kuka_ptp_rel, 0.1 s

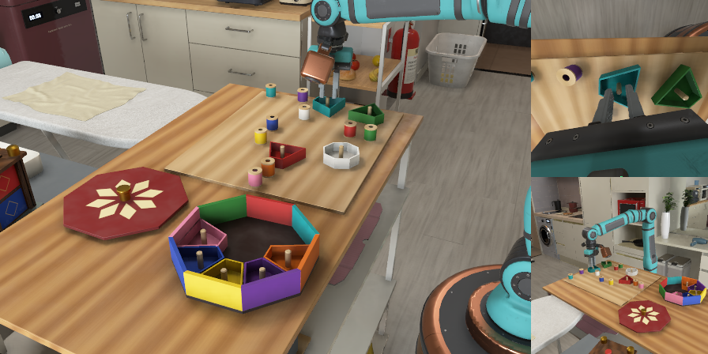R joints 15 0 100 0 80 -112, 635 -152 55, 0 0 -100, -99 -13 0, 23. Base. Camera 288 1107 579, 34 -79 -52, -93 -38 -2

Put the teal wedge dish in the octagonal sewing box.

PTP_REL {A1 -0.02, A2 0.04, A3 0.13, A4 0.00, A5 -0.17, A6 0.02}
